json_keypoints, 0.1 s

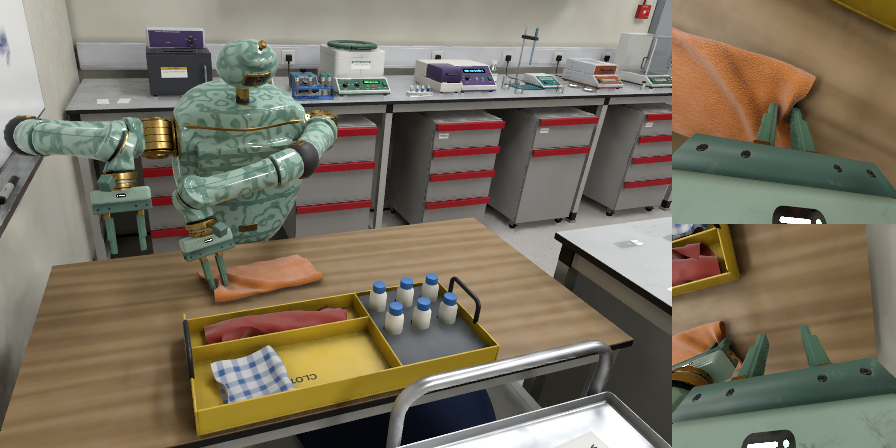R 551 -324 941, 37 1 -93, -1 -100 -1, 45. L 551 -147 818, 31 16 -94, 17 -98 -11, 19. Base. Camera 1543 -262 1462, -83 34 -44, 35 93 5
{"right": {"points": [506.2, -324.9, 1052.8, 550.9, -291.9, 941.6, 550.4, -356.6, 941.0]}, "left": {"points": [513.4, -166.2, 930.1, 554.3, -165.6, 815.6, 547.7, -127.9, 819.9]}, "base": [0.0, 0.0, 0.000]}

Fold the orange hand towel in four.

{"right": {"points": [507.3, -324.6, 1052.6, 551.8, -291.6, 941.3, 551.3, -356.4, 940.8]}, "left": {"points": [515.4, -163.2, 925.1, 555.1, -159.8, 810.6, 549.3, -126.1, 814.8]}, "base": [0.0, 0.1, 0.000]}
